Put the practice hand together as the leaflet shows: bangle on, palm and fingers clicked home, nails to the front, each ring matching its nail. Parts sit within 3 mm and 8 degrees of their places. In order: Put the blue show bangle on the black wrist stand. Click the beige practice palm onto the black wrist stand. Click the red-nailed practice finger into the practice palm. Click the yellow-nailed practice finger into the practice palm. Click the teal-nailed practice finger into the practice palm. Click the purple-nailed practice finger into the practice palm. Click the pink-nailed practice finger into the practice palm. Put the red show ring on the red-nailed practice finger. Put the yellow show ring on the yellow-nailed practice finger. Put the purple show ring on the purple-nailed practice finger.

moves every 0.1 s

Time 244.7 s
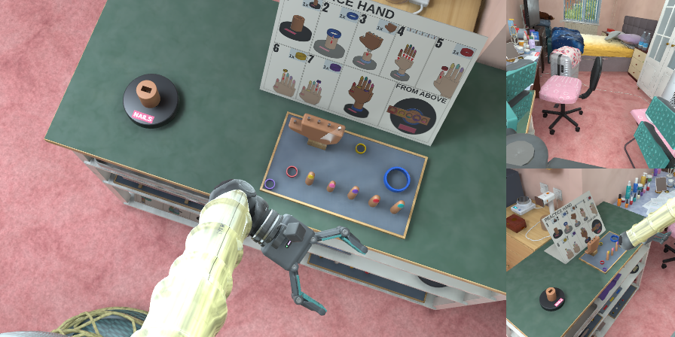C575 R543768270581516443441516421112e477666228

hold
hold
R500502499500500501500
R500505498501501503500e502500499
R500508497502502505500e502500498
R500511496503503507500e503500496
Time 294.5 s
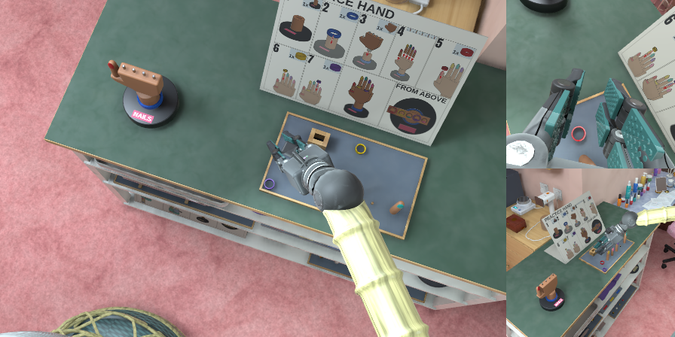C575 R520804341463572558584500554026e574746192

R539513480499510499500
R529510486499507500500
R519506491500505500500
R509503496
hold
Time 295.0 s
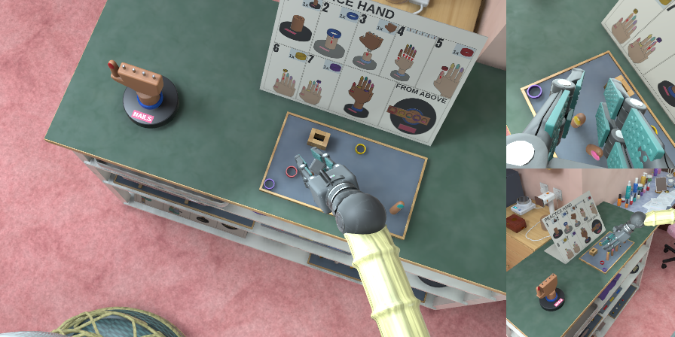C575 R535809334470572562590500543026e575750181

hold
hold
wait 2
R499500500
R499501500
hold
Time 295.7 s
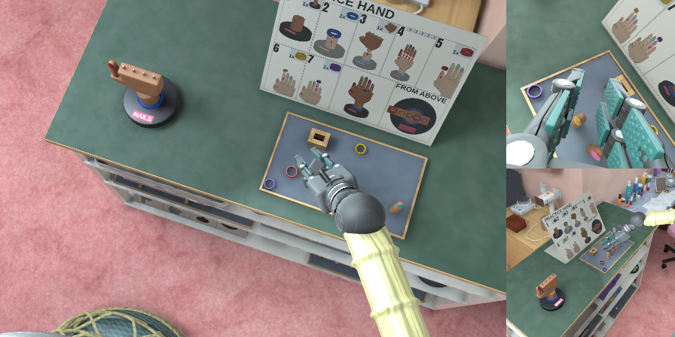C575 R535809334470573562590500543026e575750181

hold
hold
R499508500
R499518500
R499526500
R499528500
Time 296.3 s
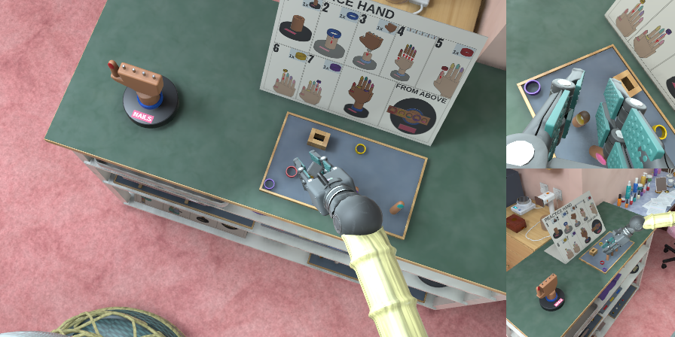C575 R534816334470573562590500543026e576752182

R499524500499501500500
R500516500
R500507500
hold
hold
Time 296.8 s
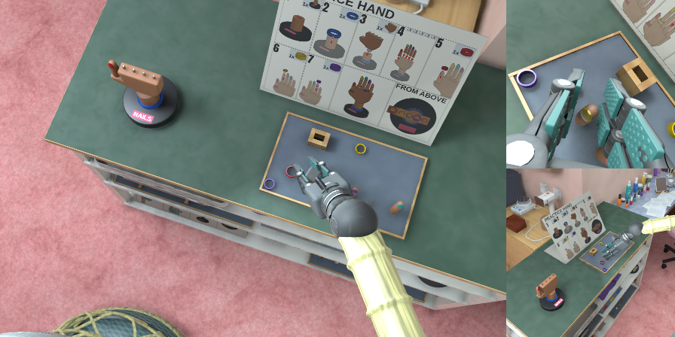C575 R534824334471573562591501542026e576754183

R499500500500500499481
hold
hold
hold
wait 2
R499490500
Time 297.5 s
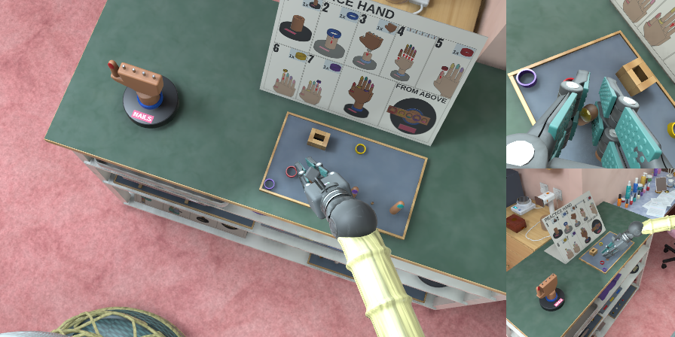C575 R534824334471573562591500542015e576753183

R497481501
R486473505
R474470512
R463471517500500500500
R456474520
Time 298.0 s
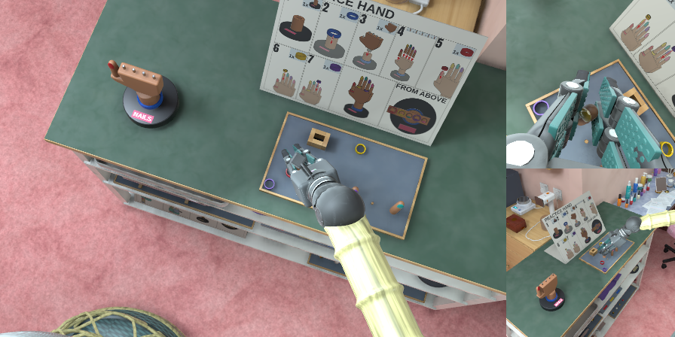C575 R524811338471573561591500542015e574744189

R455478520
R454480521501499501500
R453482521e481469535
R452482521e478467536
R452482521
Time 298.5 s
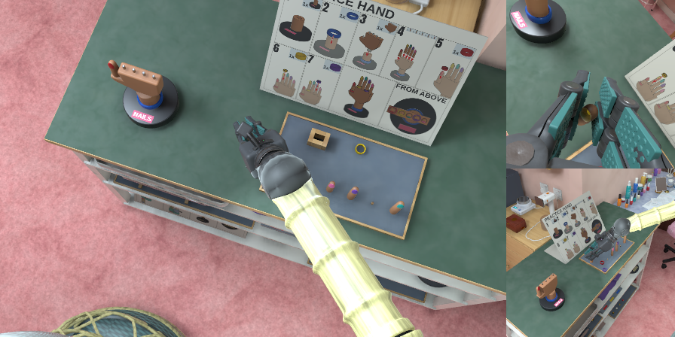C575 R499800350470573562590500543015e564727208

R453482521
R453482521
R453482521
R453482521
R453482521
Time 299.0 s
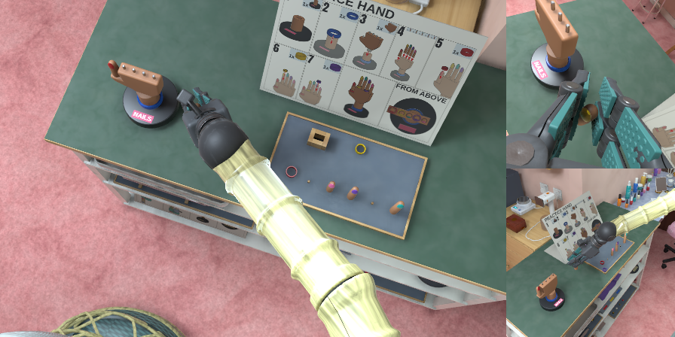C575 R473790362471573561590500543015e550712227

R453482521
R453483522
R453484524e464481531
R455486526e464485531
R459489528e467491531
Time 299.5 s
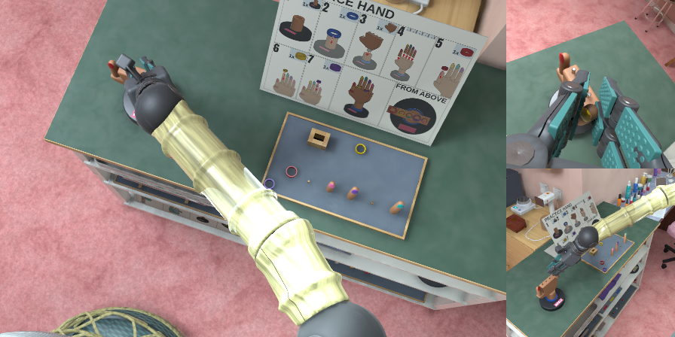C575 R450782374471573561590500543015e531702246

R465492528e471496530
R477496523e480500522
R487499516e488501515
R495500507e495501507
R499500502e499500501
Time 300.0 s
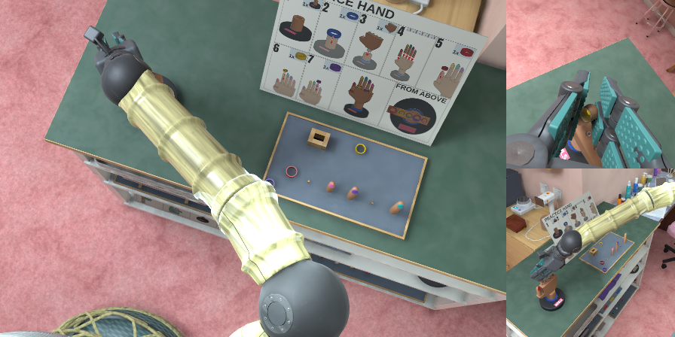C575 R436780386471573561590500543015e521702257

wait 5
R500500499
hold
hold
hold
R500502501
R500505501
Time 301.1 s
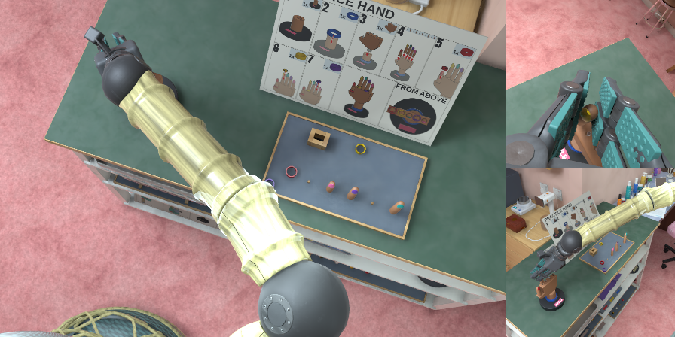C575 R436780386471573562590500543015e521702257

R500506500
R500505500
R500505500
R500505500
hold
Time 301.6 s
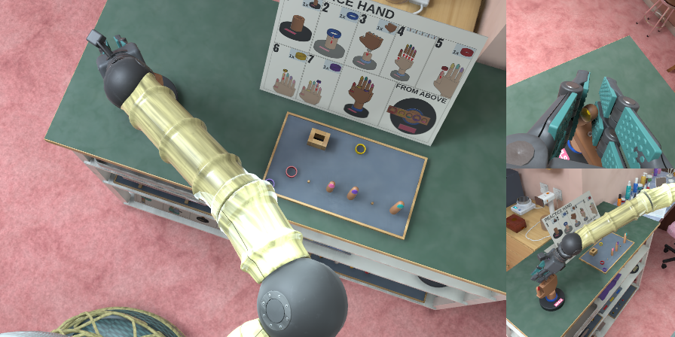C575 R436783386471573562590500543015e521702258

hold
hold
R500504500
R499507500
R499509500
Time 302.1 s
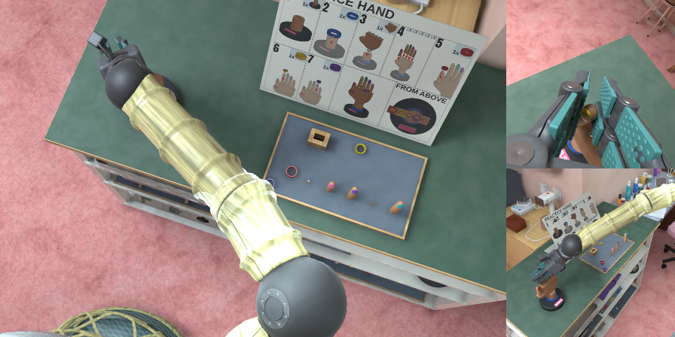C575 R436785386471573562590500543015e520702258

R500508500
R500509500
R500508500
R499504500
R499501500
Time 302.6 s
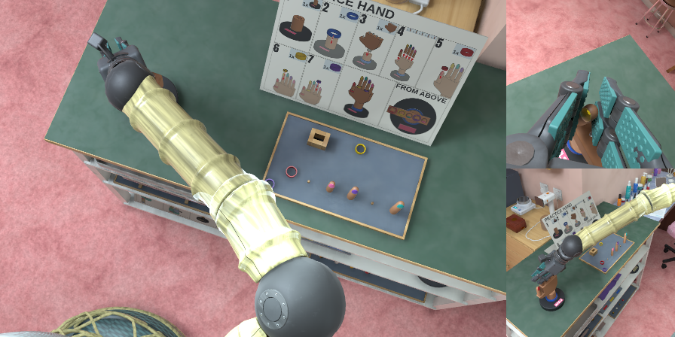C575 R436785386471573562590500543015e520702258

R499499500
R500498500
R500497499
hold
hold
R499498499
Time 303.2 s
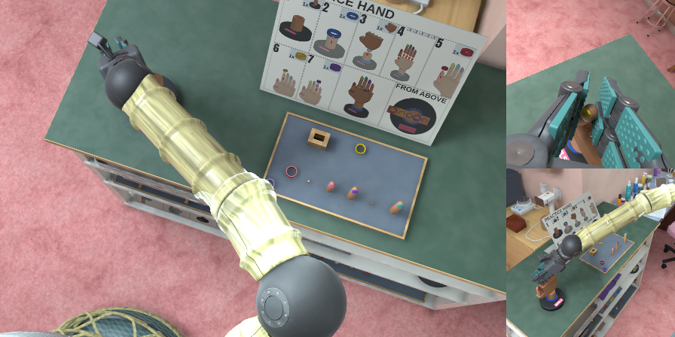C575 R436785386471573562590500543015e520703258

R499499500500500500511
hold
R500500499
hold
hold
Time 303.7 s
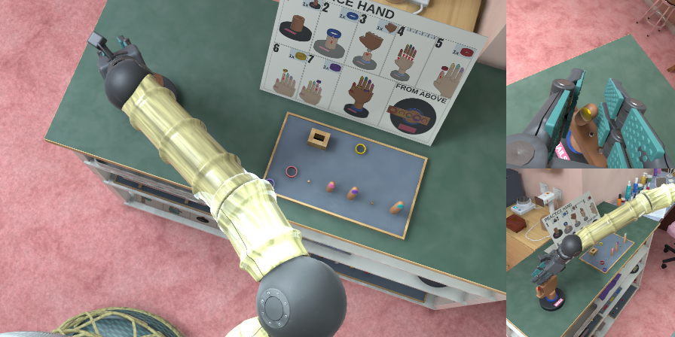C575 R436785386471573562590500543026e520703258

R500494497
R502487493
R508479484
R516476476500499500500
R527479471
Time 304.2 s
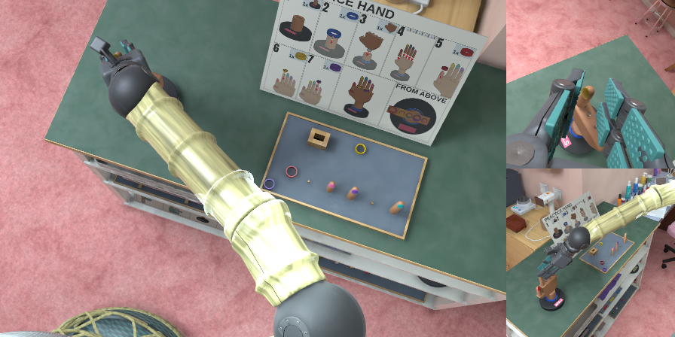C575 R441776378470573562590500544026e526701250

R537488470500499500500e535507463
R543497472499498500500e538514464
R545504475499498500500
R547509478499498500500
R547512480
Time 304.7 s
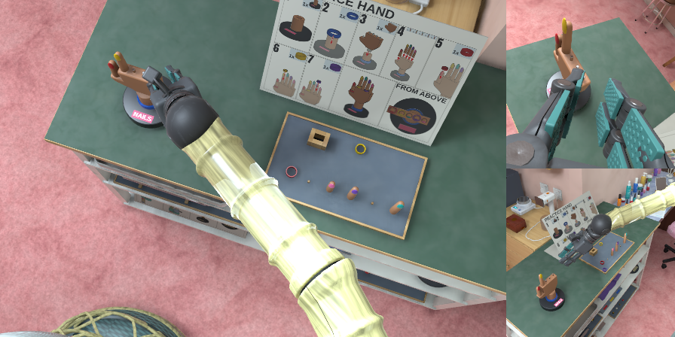C575 R465776364468573561589500546026e546709230

R548514480500498500500
R547513480500498500500
R547513480
R547513480499498500500
R547513480
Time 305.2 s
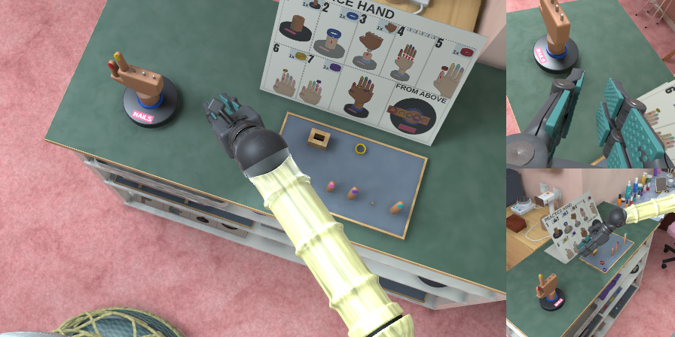C575 R492783352466573560587500549026e563726211

R547512480500499500500
R546512480500498500500
R546512480
R547513480499499499500
R546512480500498499500
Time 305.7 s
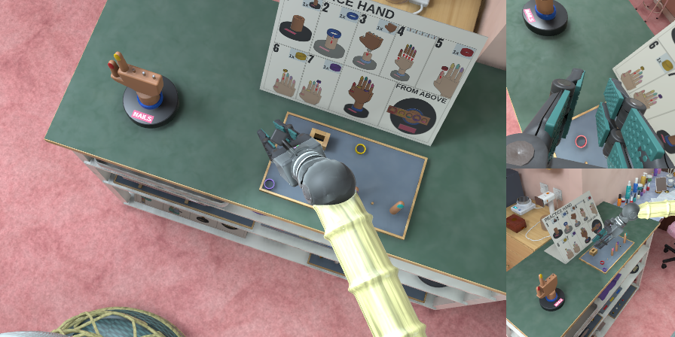C575 R518789341464572559585500552026e573742192

R545512480500498500500
R546512481499499500500
R547512480499499500500
R546512480500498500500
R546512480500498500500
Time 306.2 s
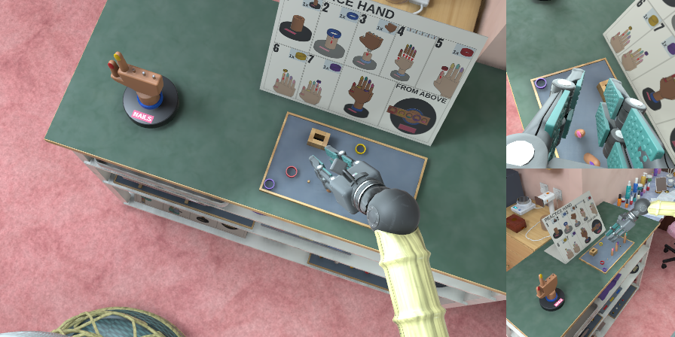C575 R544796329462572558584500555026e576756176

R546512480
R546512480499499499500
R545512480499498499500
R546513480
R545512480500499500500
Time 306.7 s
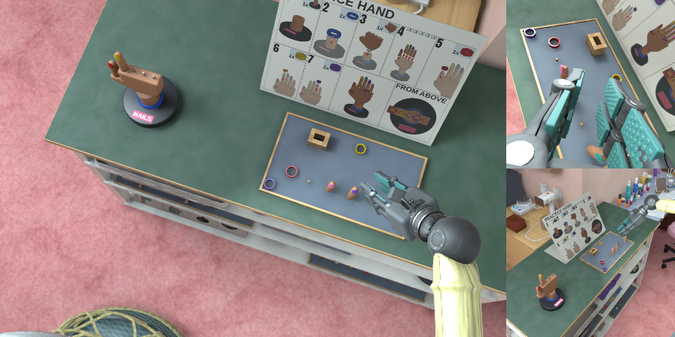C575 R570803318460572557582500557026e577764166

R543512480500499500500
R539511482
R529508487
R518505491
R508502496
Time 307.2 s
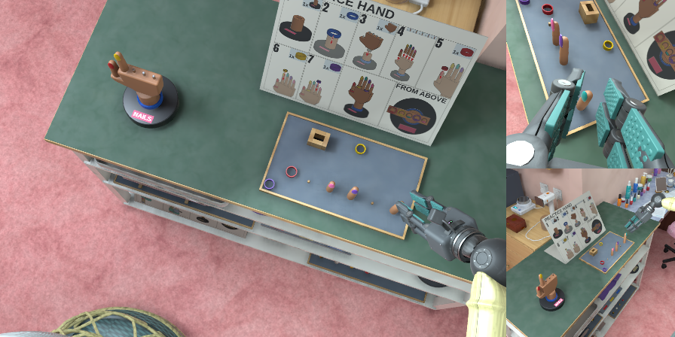C575 R586807310460572557582500558026e577769161

hold
hold
hold
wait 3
R498499501
hold
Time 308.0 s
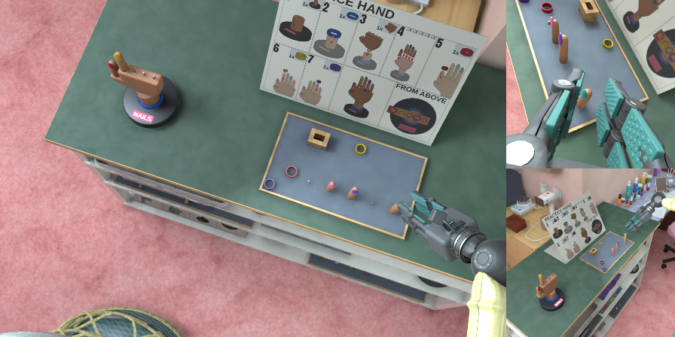C575 R586807310460572557582500558026e577769161

hold
hold
R499506500
R499515501
R499525501
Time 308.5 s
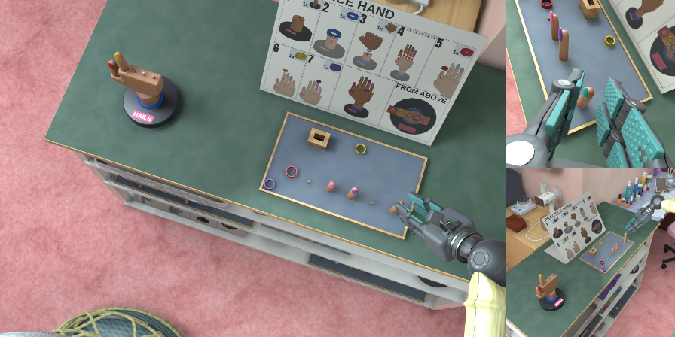C575 R586812311460572557582500558026e577770161

R500530501
R500530500
R499525500
R499519500
R499513500
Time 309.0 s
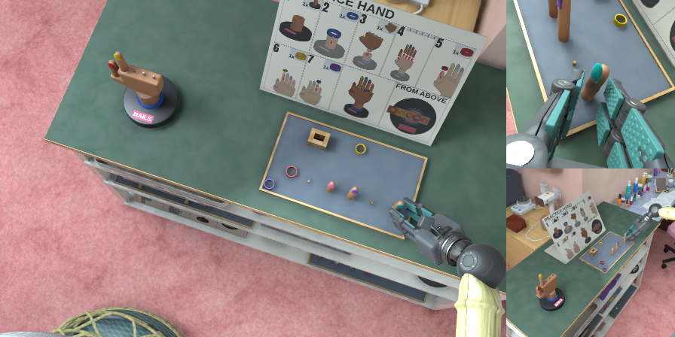C575 R586826311460572557582500558026e577773162

R500506500500499499500
hold
R499499500500500500500
R499499500500500500481
hold
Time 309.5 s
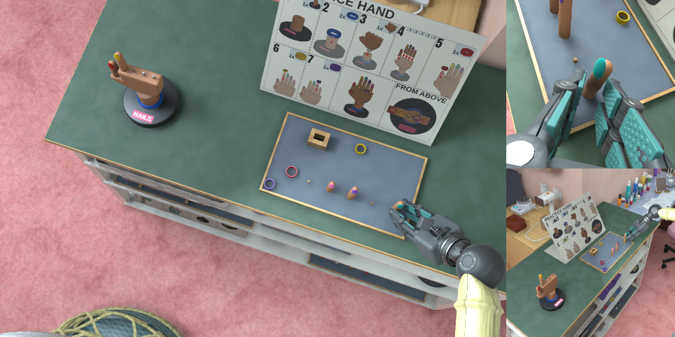C575 R586827310460572556581500558016e577773162

hold
hold
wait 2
R499491500
R498480501
R492469503
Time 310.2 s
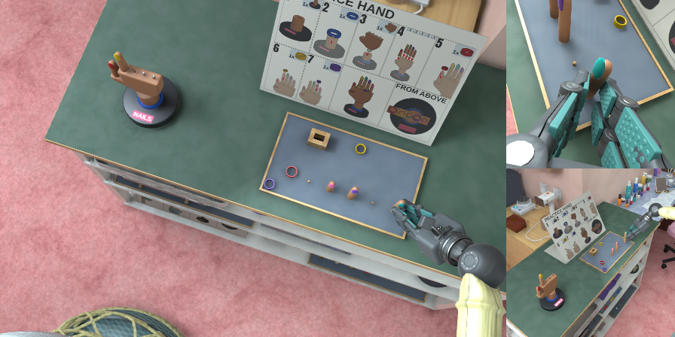C575 R586823311460572556581500558015e577772161

R484463507
R473465513
R462469517
R456475520
R455480521
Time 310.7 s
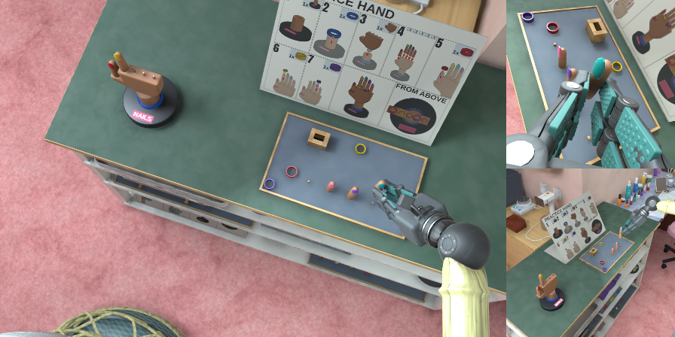C575 R570806318460573556581500558015e577765165

R453484522
R452487522
R452488522
R452488522
R453488522
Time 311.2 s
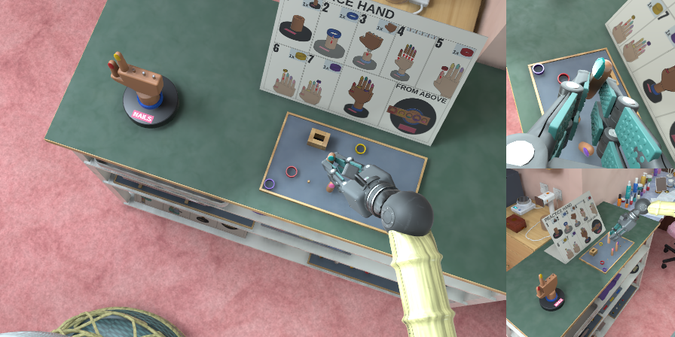C575 R544799330460573556581500558015e577756177

R452488522
R452488522
R452488522
R453488522501500501500
R452488521
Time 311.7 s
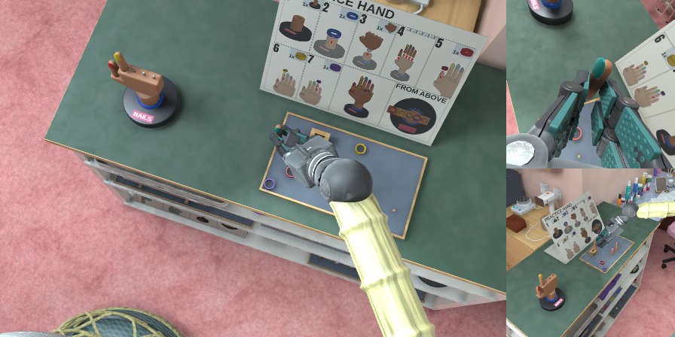C575 R518792342460573556581500558015e574745194

R452488521501500500500
R453488522
R452488522
R452488522
R452489521
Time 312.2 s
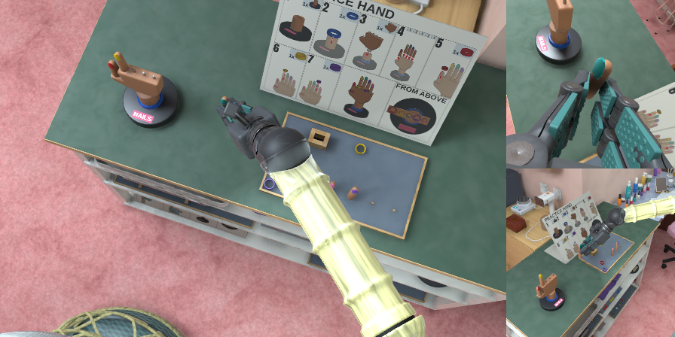C575 R494787353460572556581500558015e565731213

R452490521
R452491522
R452493523
R452495524e471478536
R452497523e469479536
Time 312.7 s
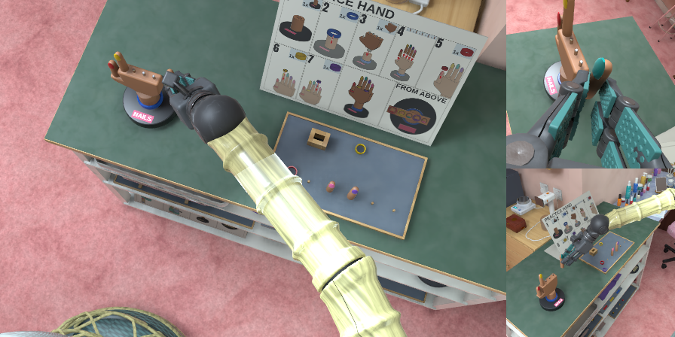C575 R465782367460573556581500558015e551719234

R455499522e469482533
R460501520e472486529
R470502514e478490522
R482502509e486494513
R492501504e494498506
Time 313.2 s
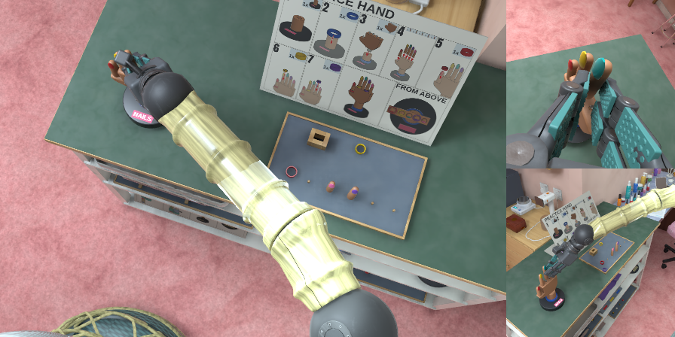C575 R446783377460573556581500558015e538712248

Re499500501
hold
hold
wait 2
R501500500
hold
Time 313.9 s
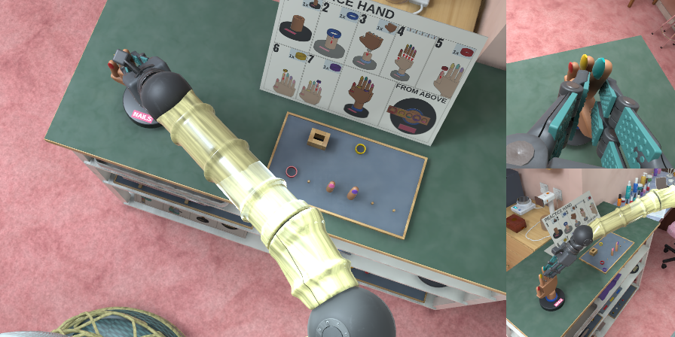C575 R446783377460572556581500558015e538712249

hold
hold
R500502500
R499505500
R499506500
R499505500
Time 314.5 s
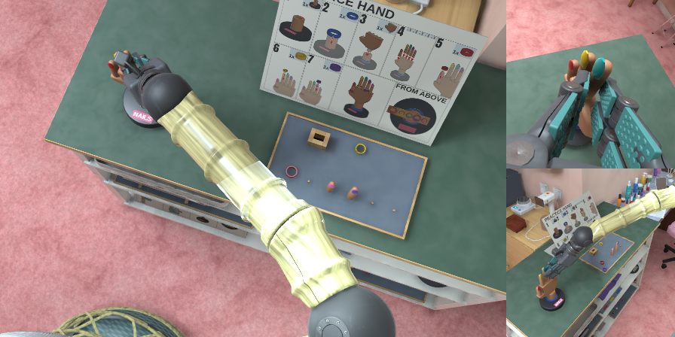C575 R446785377460572556582500558015e538712249

R500505500
R500504500
hold
hold
R499500500
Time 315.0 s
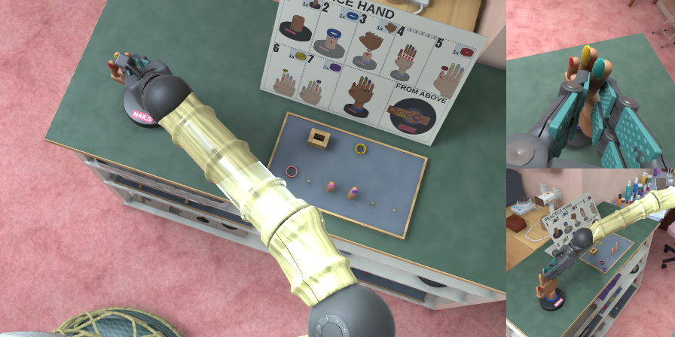C575 R446787377460572556581500558015e538713250

hold
R500500500
hold
R500502500
R499505500
R499508500
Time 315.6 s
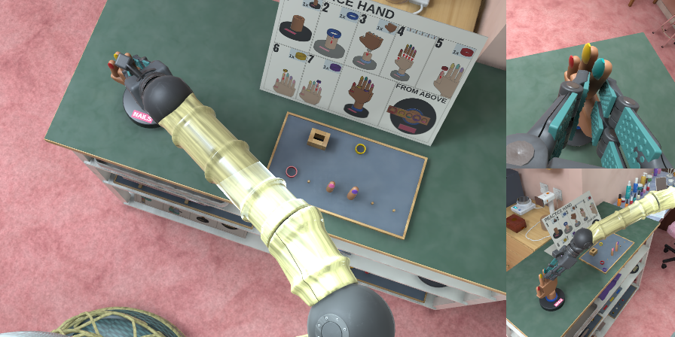C575 R446788377460572556581500558015e537713250

R500509500
R500509499
R500509500
R500506500
R500502500
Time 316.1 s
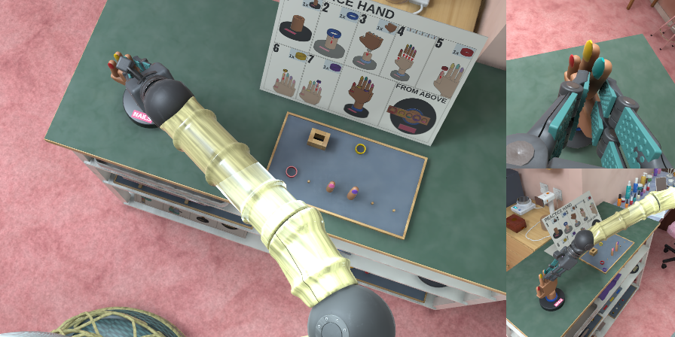C575 R446788377459571558582500558015e538713250

R500500500
R500498500
hold
hold
R500498499
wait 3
R500499499501500500510
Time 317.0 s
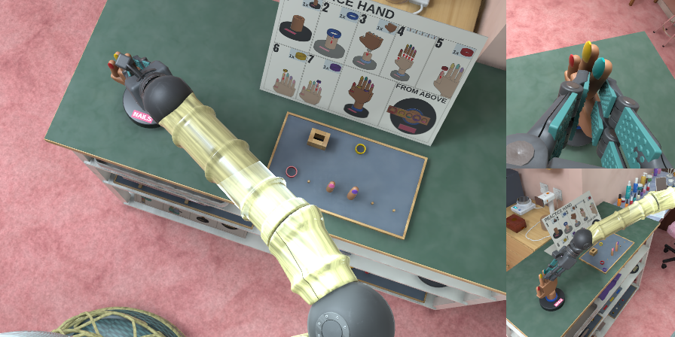C575 R446788377460573556581500558015e538713250

hold
hold
hold
R500500500
R503497497
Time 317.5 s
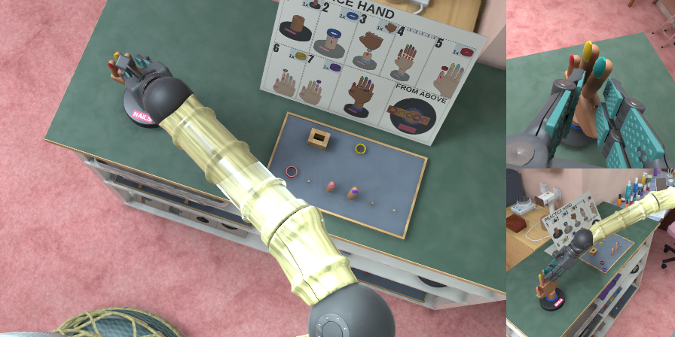C575 R446788377460572556581500558025e538713250

R508494492e506498490
R519494483e515501479
R530497476e524507470
R540501473e531514465
R544504474e533519464
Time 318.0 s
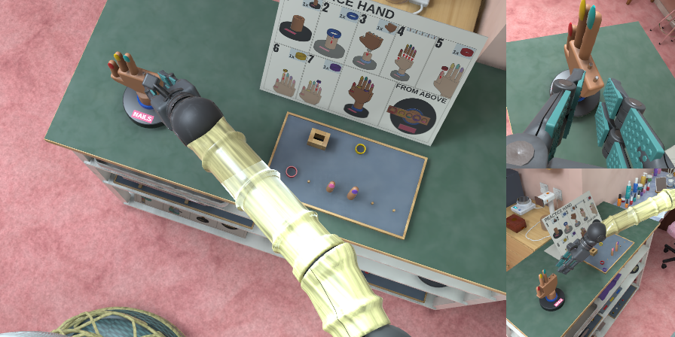C575 R461786365460572557582500558025e548715237

R547508476e532523463
R547509477e529525464
R548510479499500500500e527526465
R547511479
R548512479
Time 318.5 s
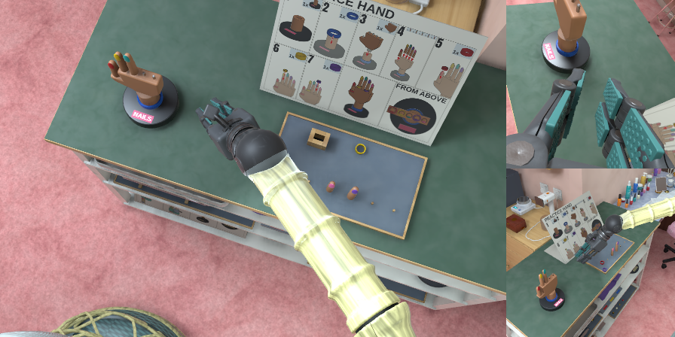C575 R487791353460572557581500558025e564729216

R548511479
R548510480499500499500
R547511480
R547511480
R547511479
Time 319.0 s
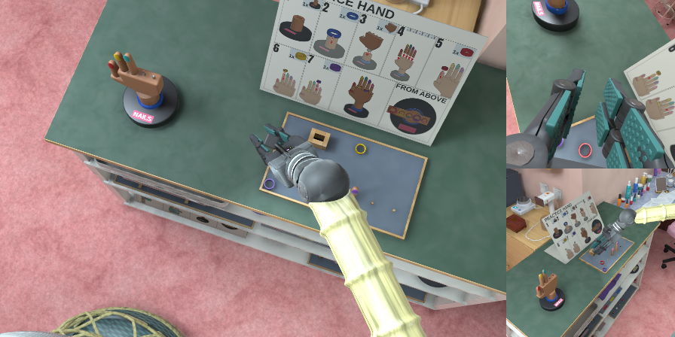C575 R514797341460572556581500558025e573744196

R548511479
R547510480
R547510480
R547511479
R548511479
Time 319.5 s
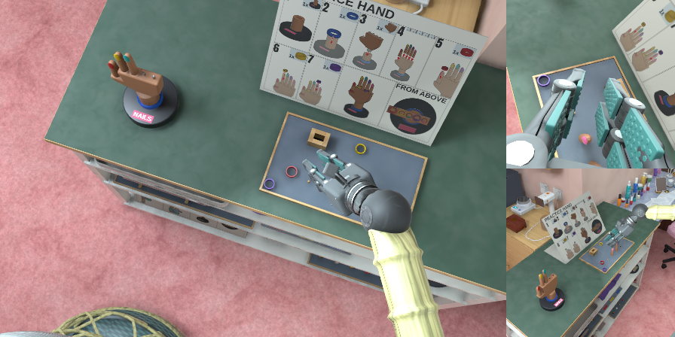C575 R541803329460572556581500558025e577757178

R546511479499500500503
R543511480
R539510481
R529509485
R518507490
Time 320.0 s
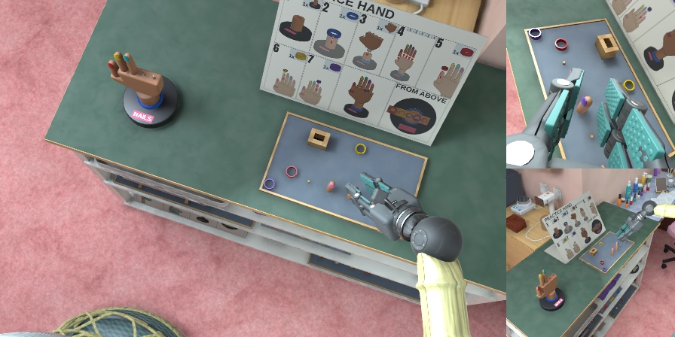C575 R562809319459572556581500558028e577765167

R508503495
R501500499
hold
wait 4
R499499501
hold
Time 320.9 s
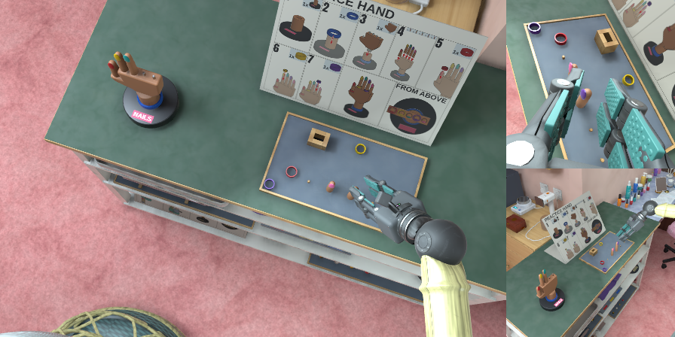C575 R563809319460572556581500558028e577766166

R499499500
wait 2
R499506500
R498515500
R498524500500500499500
R499529500
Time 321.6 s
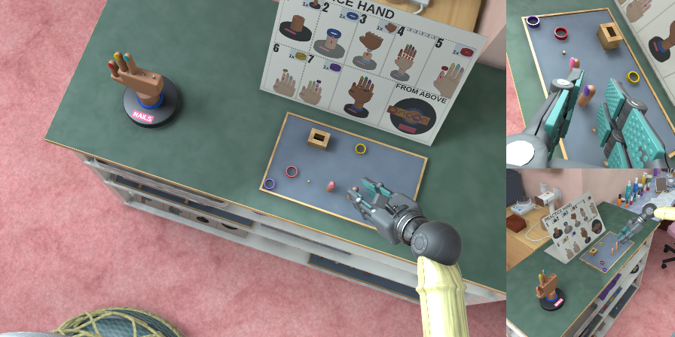C575 R562815319460573556581500558028e577767166

R499529500
R499525500
R499519500
R499513500
hold
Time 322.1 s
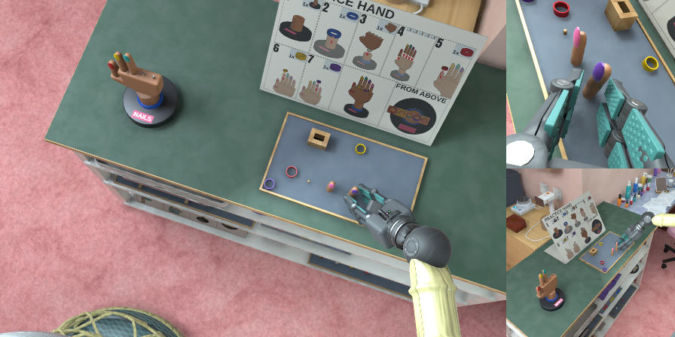C575 R562828319460573556581500558028e578770166

R499501500
R499500500500500500479
hold
hold
hold
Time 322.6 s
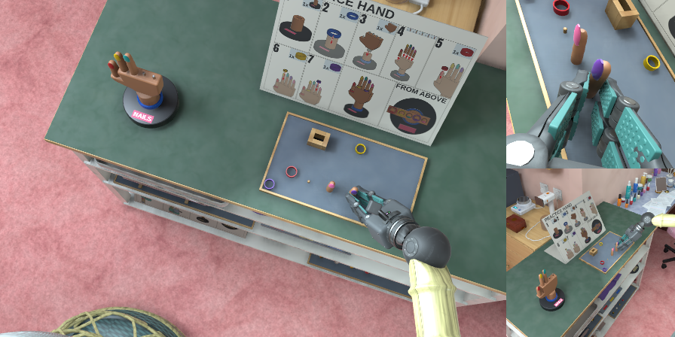C575 R562828319460573556581500558015e578770166

hold
hold
R500491500
R499482501
R493471504
R486464508
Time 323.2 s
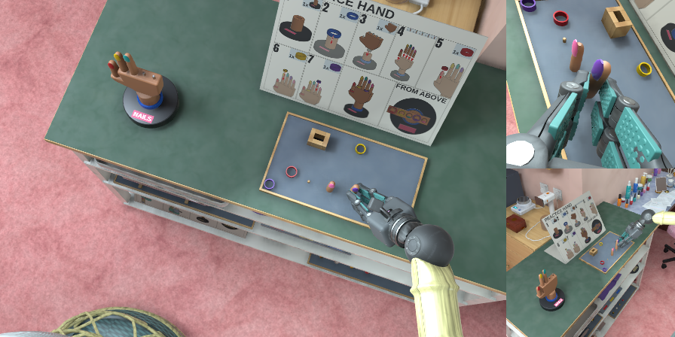C575 R561821319460572556581500558015e578768166

R476464513
R467467518
R462473520
R458478521
R455482522
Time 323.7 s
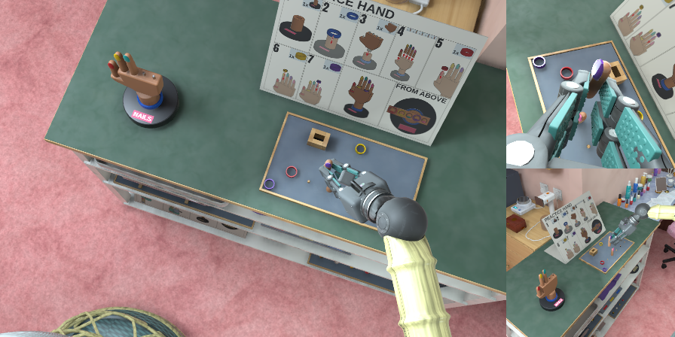C575 R544805329460573556581500558015e577758176

R455486522
R455488523
R455488522
R455488522
R454488522
